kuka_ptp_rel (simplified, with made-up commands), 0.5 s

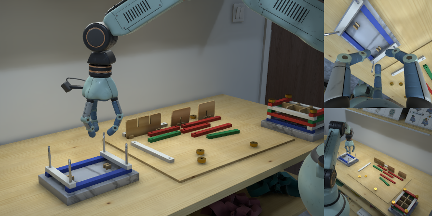R joints -36 50 68 -2 55 110, 508 382 137, 1 4 -100, 29 -96 -4, 40, tips 0 -28 146, 25 14 147, -24 14 146. Torso joints 308. Base. Camera -398 964 514, 72 -64 -28, -66 -75 1

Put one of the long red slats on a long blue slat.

PTP_REL {A1 11.07, A2 -7.48, A3 15.12, A4 0.58, A5 -7.36, A6 -29.84}
